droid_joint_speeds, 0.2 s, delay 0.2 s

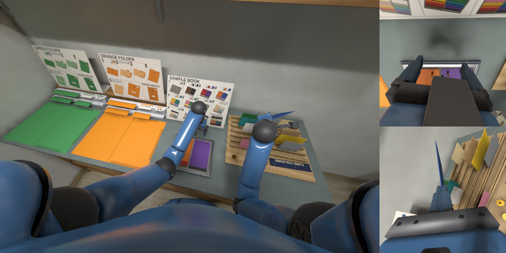R joints 5 5 141 -28 -91 -120, 507 -359 247, 67 -53 -51, -73 -37 -58, 1. L joints -27 29 87 -2 -112 6, 551 -18 63, 8 -1 -100, -36 -93 -2, 94. Torso joints 655. Base. Camera 103 4 731, 58 3 -81, 6 -100 0

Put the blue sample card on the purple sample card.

[-0.03, -0.52, 0.03, 0.81, 0.70, 0.04, 1.00, 0.00, 0.00, 0.00, 0.00, 0.00, 0.00, 0.00, 0.000, 0.000, 0.000, 0.00]
